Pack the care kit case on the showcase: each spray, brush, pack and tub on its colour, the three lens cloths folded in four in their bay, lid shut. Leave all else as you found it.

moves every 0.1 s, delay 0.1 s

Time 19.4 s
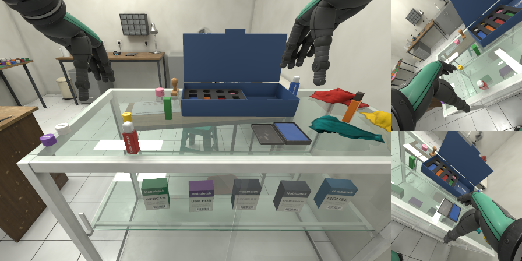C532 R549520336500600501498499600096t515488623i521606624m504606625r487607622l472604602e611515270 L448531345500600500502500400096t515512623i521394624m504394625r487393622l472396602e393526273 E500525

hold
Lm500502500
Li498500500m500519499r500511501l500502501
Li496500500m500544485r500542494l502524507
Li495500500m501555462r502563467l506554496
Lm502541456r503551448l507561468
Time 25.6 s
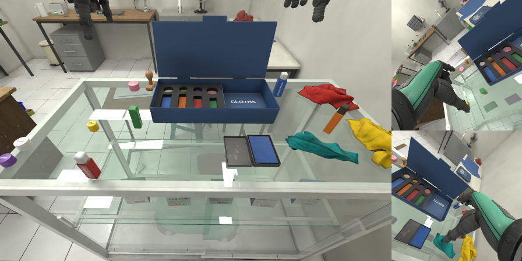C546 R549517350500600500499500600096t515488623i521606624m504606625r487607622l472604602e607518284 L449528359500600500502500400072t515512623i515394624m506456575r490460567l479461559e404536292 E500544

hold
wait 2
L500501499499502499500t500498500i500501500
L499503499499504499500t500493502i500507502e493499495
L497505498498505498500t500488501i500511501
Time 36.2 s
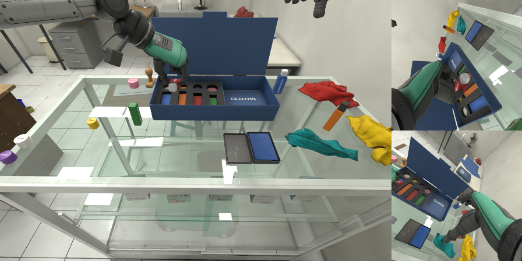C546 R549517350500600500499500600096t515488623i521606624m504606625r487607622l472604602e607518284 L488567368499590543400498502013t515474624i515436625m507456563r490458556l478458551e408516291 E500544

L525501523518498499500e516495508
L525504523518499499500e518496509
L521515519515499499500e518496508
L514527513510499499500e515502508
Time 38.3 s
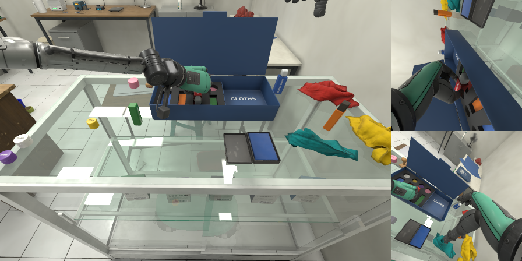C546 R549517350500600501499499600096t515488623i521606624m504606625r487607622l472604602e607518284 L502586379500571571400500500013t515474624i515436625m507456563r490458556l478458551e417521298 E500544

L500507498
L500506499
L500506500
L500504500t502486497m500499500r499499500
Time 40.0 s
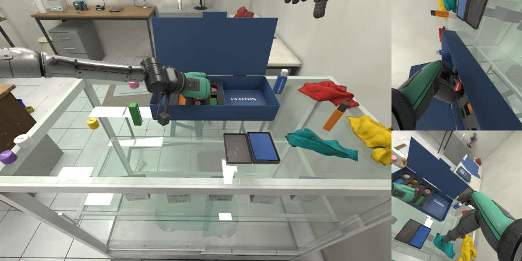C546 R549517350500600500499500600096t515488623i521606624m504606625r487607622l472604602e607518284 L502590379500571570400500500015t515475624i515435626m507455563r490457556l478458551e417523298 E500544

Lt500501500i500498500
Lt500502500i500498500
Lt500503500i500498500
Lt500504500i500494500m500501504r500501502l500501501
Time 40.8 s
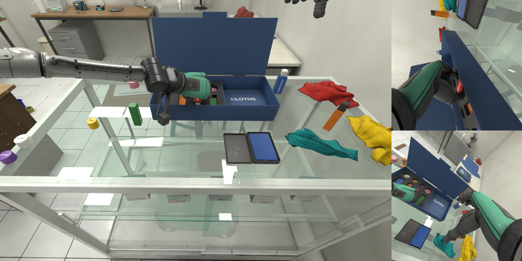C546 R549517350500600500499500600096t515488623i521606624m504606625r487607622l472604602e607518284 L502590379500571570400500500021t515479624i515428626m507457571r490459562l479461556e417523298 E500544

Lm500500502r500500502l500500502
Lm499500502r500500502
Lr500500502
Lr500500502l501500502
Lr500500502
Lr500501501
L500498499r500501501l500500501
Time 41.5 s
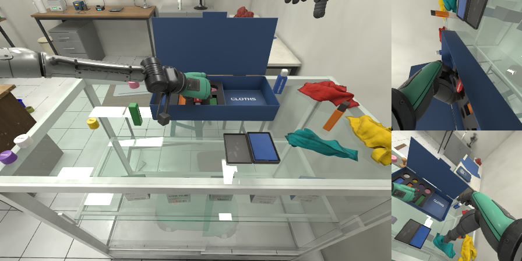C546 R549517350500600500499500600096t515488623i521606624m504606625r487607622l472604602e607518284 L502590379500571570400500500021t515478624i515428626m506457574r490459566l479461559e417523298 E500544

L500494499
L500488498
L500483497
L500482497
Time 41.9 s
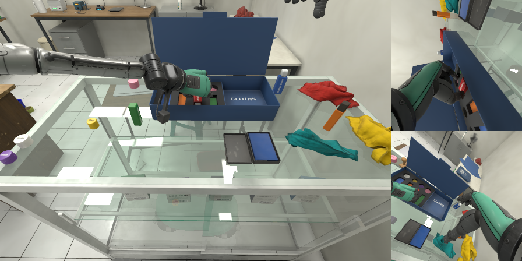C546 R549517350500600500499500600096t515488623i521606624m504606625r487607622l472604602e607518284 L502586378500571570400500500021t515478624i515428626m506457574r490460566l479461560e416521297 E500544

L500485497
L500490498
hold
hold
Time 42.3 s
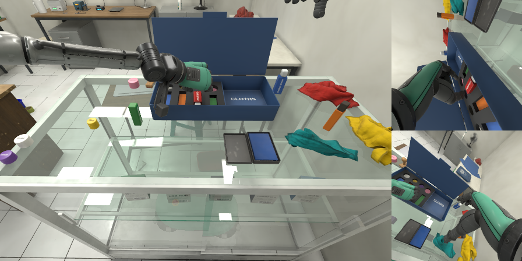C546 R549517350500600500499500600096t515488623i521606624m504606625r487607622l472604602e607518284 L502581377500571570400500500021t515478624i515428626m506457574r490460566l479461560e415518296 E500544

hold
hold
L498495498t500502500i500498500e497495497
L496489496t500506500i500495500e496490495
L494482494t500505500
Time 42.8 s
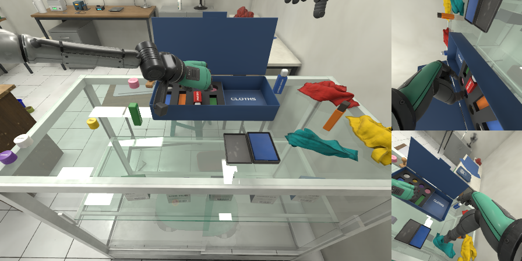C546 R549517350500600500499500600096t515488623i521606624m504606625r487607622l472604602e607517284 L501578376500571571400500500026t515481624i515424626m506457574r490460566l479461560e414516295 E500544

L492477492500499499500
L487472490498498498500
L482471490496497497500
L480479492493495494500
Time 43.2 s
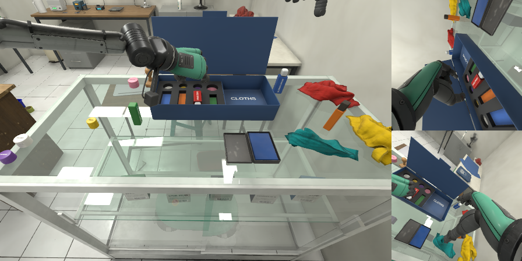C546 R549517350500600500499500600096t515488623i521606624m504606625r487607622l472604602e607517284 L495567372500573568400504496028t515483624i515423626m506457574r490460566l479461560e408512290 E500544

L479491496491492491500
L478497499489491490500e484505490
L478499499489491490500e485505490
L478499499489491490500e485507490
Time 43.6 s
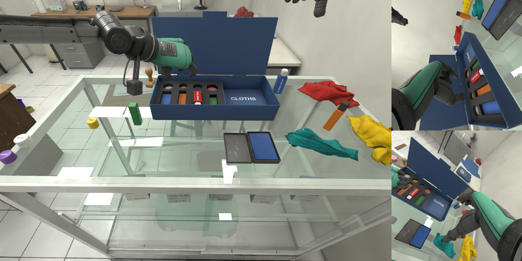C546 R549517350500600500499500600096t515488623i521606624m504606625r487607622l472604602e607517284 L486566371504582556403517482028t515483624i515423626m506457574r490460566l479461560e401514285 E500544

L478500498489491490500e485510490
L478498499489492490500e486509490
L478498499489492490500
L478499500490491490500
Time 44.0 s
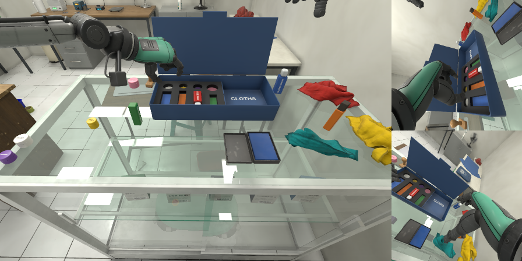C546 R549517350500600501499499600096t515488623i521606624m504606625r487607622l472604602e607517284 L478566370510589545409526469028t515483624i515423626m506457574r490460566l479461560e395518281 E500544

L478500499490491490500
L478499499489491490500
L478499499489491490500
L478499499489491490500
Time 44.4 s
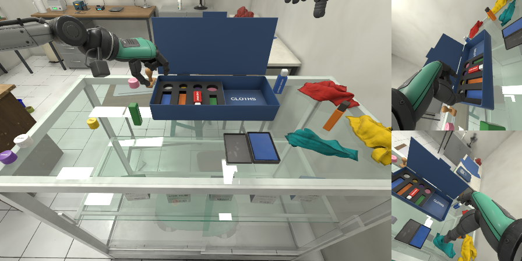C546 R549517350500600500499500600096t515488623i521606624m504606625r487607622l472604602e607517284 L469566369518593533419533452028t515483624i515423626m506457574r490460566l479461560e390522277 E500544

L477500499489491490500
L477500499489492490500
L478499499489492490500
L478499499490491490500e493503490
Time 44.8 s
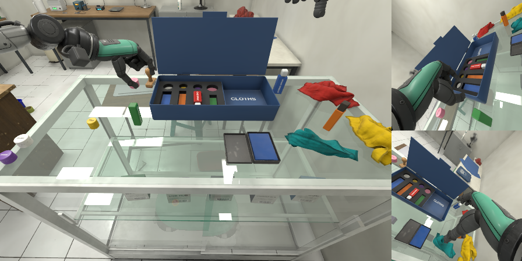C546 R549517350500600500499500600096t515488623i521606624m504606625r487607622l472604602e607517284 L460566368529593521431535437028t515483624i515423626m506457574r490460566l479461560e386525272 E500544

L478500499490491491500e494501491
L478500499489491491500
L477500498489491490500
L477500498489491490500
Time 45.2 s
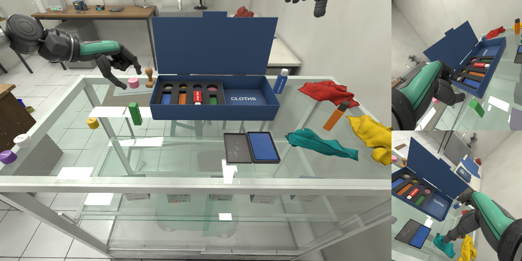C546 R549517350500600500499500600096t515488623i521606624m504606625r487607622l472604602e607517284 L449566367542590510447533422028t515483624i515423626m506457574r490460566l479461560e383526268 E500544

L477500499490492490500
L478500499490492490500
L478501499489491490500
L477501498489491490500
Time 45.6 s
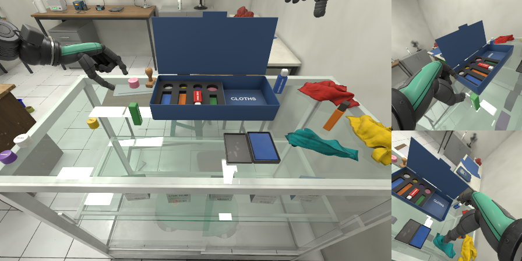C546 R549517350500600500499500600096t515488623i521606624m504606625r487607622l472604602e607517284 L441566366552585504461528412028t515483624i515423626m506457574r490460566l479461560e381529264 E500544

L477500498489491490500
L477500498489491490500
L478500498489492490500
L478501498490492490500e496501494
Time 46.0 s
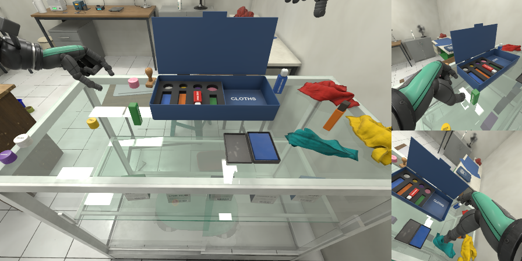C546 R549517350500600500499500600096t515488623i521606624m504606625r487607622l472604602e607517284 L432566365565576499476518405028t515483624i515423626m506457574r490460566l479461560e379530261 E500544

L478501498490491490500e496500494
L481503498489491490500e497501494
L486509497489492491500e498503496
L502521497491493492500e499506499
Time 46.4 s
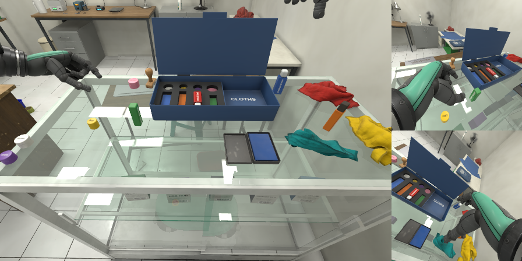C546 R549517350500600500499500600096t515488623i521606624m504606625r487607622l472604602e607518284 L425568364575566497490506401028t515483624i515423626m506457574r490460566l479461560e378531258 E500544

L517531498494495494500e500506501
L527535498497497497500e502509505
L529530498e502511505
L525525498e503512507
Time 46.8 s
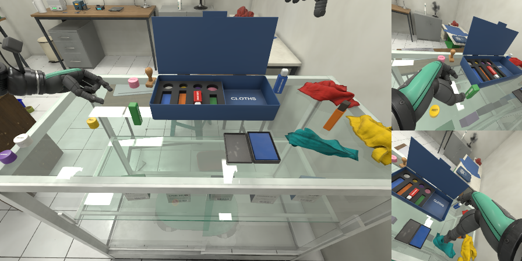C546 R549517350500600500499500600096t515488623i521606624m504606625r487607622l472604602e607517284 L436582363579561497496501400028t515483624i515423626m506457574r490460566l479461560e378534260 E500544

L520520499e503509507
L515514499500500500500e502506504
L511512499
L506505500
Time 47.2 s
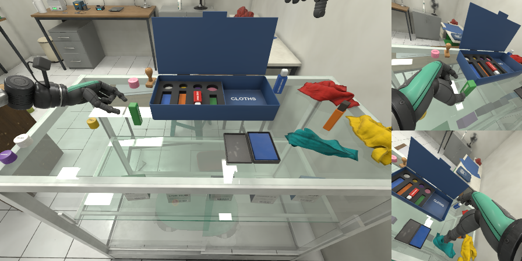C546 R549517350500600500499500600096t515488623i521606624m504606625r487607622l472604602e607517284 L441588362579561497496500400028t515483624i515423626m506457574r490460566l479461560e379538262 E500544

hold
L500500499
hold
hold
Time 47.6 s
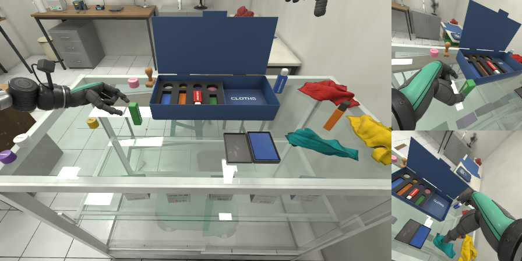C546 R549517350500600500499500600096t515488623i521606624m504606625r487607622l472604602e607517284 L442588362579561497496500400028t515483624i515423626m506457574r490460566l479461560e379538262 E500544

L502501500
L505504499
L509507498
L510508497
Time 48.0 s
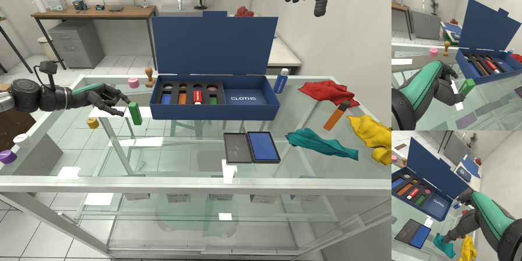C546 R549517350500600500499500600096t515488623i521606624m504606625r487607622l472604602e607517284 L443590362579561497496500400028t515483624i515423626m506457574r490460566l479461560e380538262 E500544

L511509496e501506501
L511509497e501506501
L509508497499500501500e501504501
L507505498e501502502
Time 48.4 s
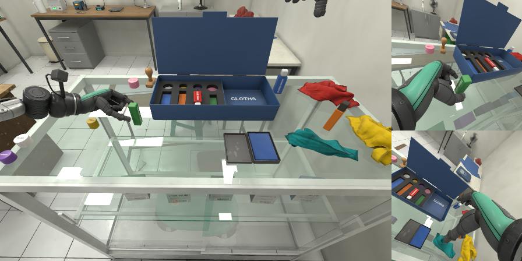C546 R549517350500600500499500600096t515488623i521606624m504606625r487607622l472604602e607517284 L448594361579562496496500400028t515483624i515423626m506457574r490460566l479461560e380541263 E500544

L503502499500500500500e501501502
hold
L500499500
hold
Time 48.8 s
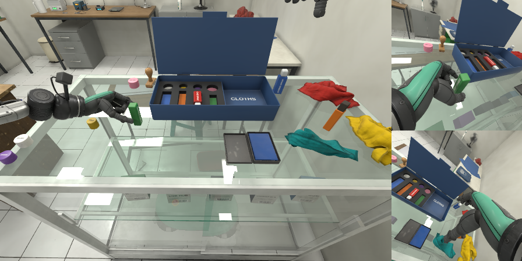C546 R549517350500600500499500600096t515488623i521606624m504606625r487607622l472604602e607517284 L449594361579562496496500400028t515483624i515423626m506457574r490460566l479461560e380541263 E500544

Lt500496500i500504500
Lt500494500i500506500
Lt500494500i500506500
Lt500495500i500506500
Lt500496500i500507500
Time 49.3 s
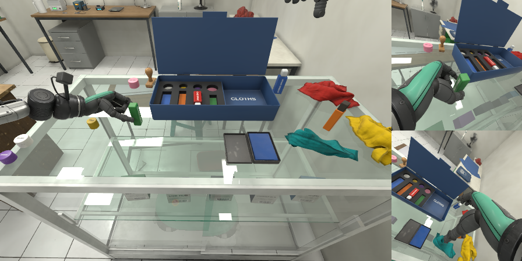C546 R549517350500600500499500600096t515488623i521606624m504606625r487607622l472604602e607517284 L449594361579562496496500400019t515477624i515429626m506457574r490460566l479461560e380541263 E500544

Lt500496500i500507500
Lt500496500i500507500
Lt500496500i500507500
Lt499496500i500507500
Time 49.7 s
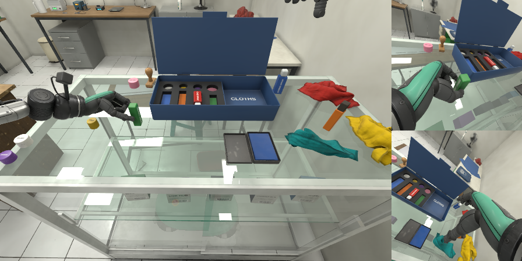C546 R549517350500600500499500600096t515488623i521606624m504606625r487607622l472604602e607517284 L449594361579562496496500400011t515473625i515437626m506457574r490460566l479461560e380541263 E500544

Lt500497499i501505498
Lt500492498i501508497m500500498r500500498l500500498
Lt501488496i502512495m501500497r500500497l501500497
Lt501487497
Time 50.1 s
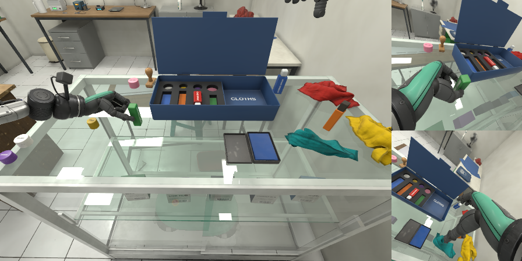C546 R549517350500600500499500600096t515488623i521606624m504606625r487607622l472604602e607517284 L449594361579562496496500400010t515473624i516438626m506456573r490460564l479461558e380541263 E500544

Lt501487497m500500497r500500497l501499497
Lm500500497r500500497
Lm500500497l501500498
Lt501488497m500500497r500500497l500500498
L500499500
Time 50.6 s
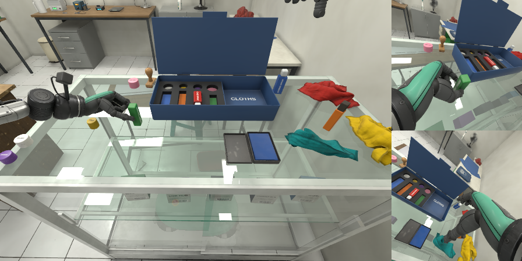C546 R549517350500600500499500600096t515488623i521606624m504606625r487607622l472604602e607517284 L449594361579562496496500400010t515472624i516438625m507456568r490460560l479460554e380541263 E500544

L499494500m500500497r500499497l500500498
L499488500
L499480499m500500497r500499498l500499498
L499473499
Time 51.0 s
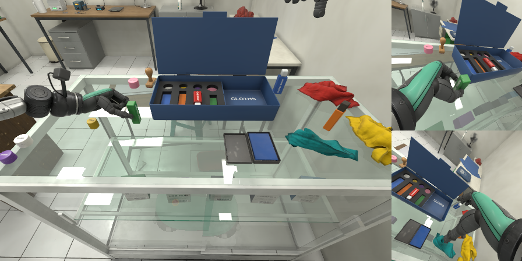C546 R549517350500600500499500600096t515488623i521606624m504606625r487607622l472604602e607517284 L448590361579562497496500400010t515472624i516438625m507456565r490459558l479460552e380539262 E500544

L499466499
L500462500501501501500m500499499r500499499l500499499
L506461502504504504500
L513464503507507507500
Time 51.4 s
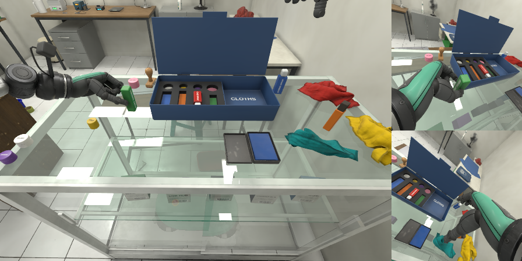C546 R549517350500600500499500600096t515488623i521606624m504606625r487607622l472604602e607517284 L450573361576565496492504400010t515472624i516438625m507455563r490458556l478459551e379535261 E500544

L518476504509509509500r499499499e505489511
L520489505510510510500e507491514
L521496506510510510500
L521498505510510510500
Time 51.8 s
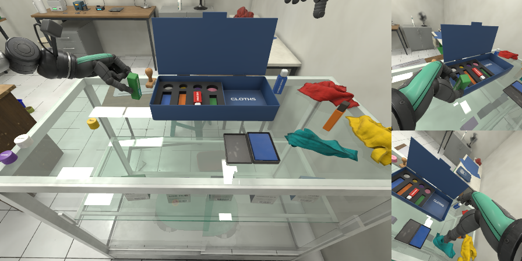C546 R549517350500600500499500600096t515488623i521606624m504606625r487607622l472604602e607518284 L457569363567574496479514403010t515472624i516438625m507455563r490457556l478458551e382531267 E500544

L521498504510510510500
L521497504510510510500
L521497504510510510500
L521497504511510510500
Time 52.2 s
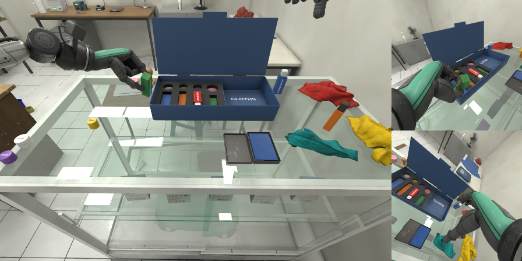C546 R549517350500600500499500600096t515488623i521606624m504606625r487607622l472604602e607518284 L465568365554584498462523410010t515472624i516438625m507455563r489457556l478458551e386530273 E500544

L521498504511510510500
L521498504510510510500e511492515
L520498504510509510500
L521497504510509510500
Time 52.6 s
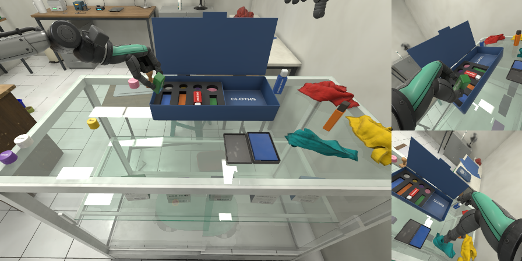C546 R549517350500600500499500600096t515488623i521606624m504606625r487607622l472604602e607518284 L473568368541591504445528421010t515472624i516438625m507455563r489457556l478458551e391527279 E500544

L521498503510510510500
L521497504511510510500t502487497i501511497
L520498504511510510500
L521498503510510510500
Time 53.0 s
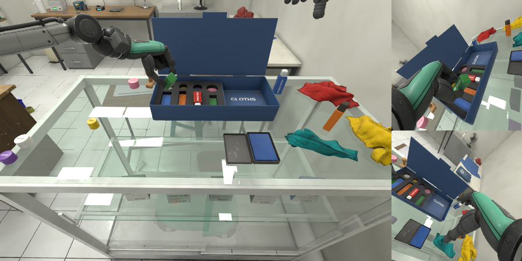C546 R549517350500600500499500600096t515488623i521606624m504606625r487607622l472604602e607518284 L482567370528595513430530435010t516472624i515438626m507455563r489457556l478458551e396526285 E500544

L521498503510510510500e516490512
L521497504510510510500e516490511
L520498504510510510500
L520498503510510510500
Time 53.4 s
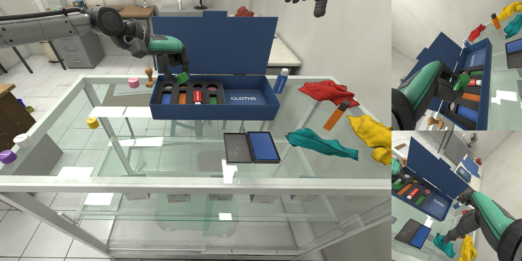C546 R549517350500600500499500600096t515488623i521606624m504606625r487607622l472604602e607517284 L490566372517596523417526451010t516471624i515437626m507455563r489457556l478458551e403522290 E500544

L520498503511509510500
L521498503511509510500
L521499503510510510500
L520499503510510510500
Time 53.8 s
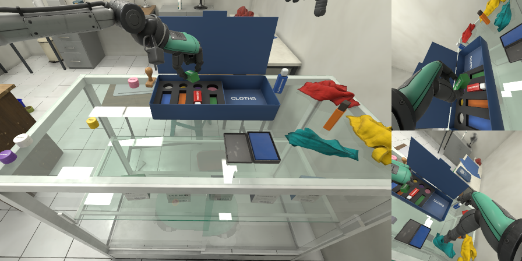C546 R549516350500600500499500600096t515488623i521606624m504606625r487607622l472604602e607517284 L498565374507593536408519467010t516471624i515437626m507455563r489457556l478458551e410520294 E500544

L520499504510510510500
L520499504510510510500
L520499503510510510500e519493507
L520500503510510510500e519493506
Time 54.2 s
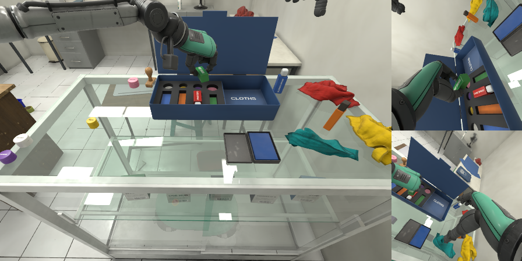C546 R549517350500600500499500600096t515488623i521606624m504606625r487607622l472604602e607518284 L508565376498586550401507485010t516471624i515437626m507455563r489457556l478458551e418518298 E500544

L520506503510510509500e520496507
L520516502510509509500t500489497i502513496e520503508
L516526502507506506500e516507507
L510536501503503503500
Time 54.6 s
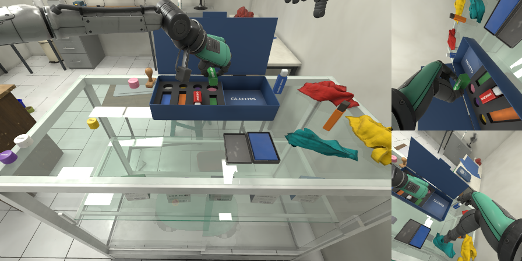C546 R549517350500600500499500600096t515488623i521606624m504606625r487607622l472604602e607517284 L514571378495580560400497496010t515471624i515437626m507455563r489457556l478458551e426518301 E500544

L506534501
L503529500501501500500
L502521499
L502515499
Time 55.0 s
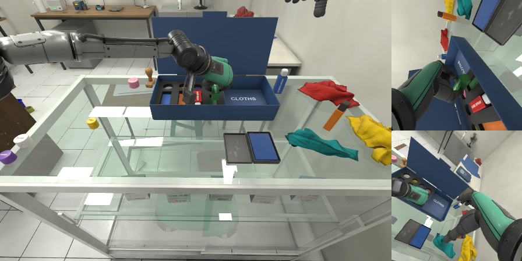C546 R549517350500600500499500600096t515488623i521606624m504606625r487607622l472604602e607517284 L516583378496579561400497497010t515472624i515438626m507455563r489457556l478458551e428524302 E500544

L501508500
hold
hold
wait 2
L499501499
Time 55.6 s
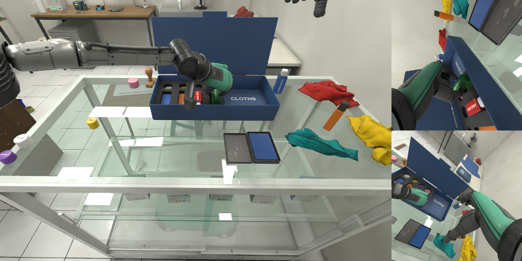C546 R549517350500600500499500600096t515488623i521606624m504606625r487607622l472604602e607517284 L517585378496579561400497497010t515472624i515438626m507455563r489457556l478458551e429525303 E500544

L499502499499501499500
L499503499499501498500
L499502500500501498500
L499502499500502498500
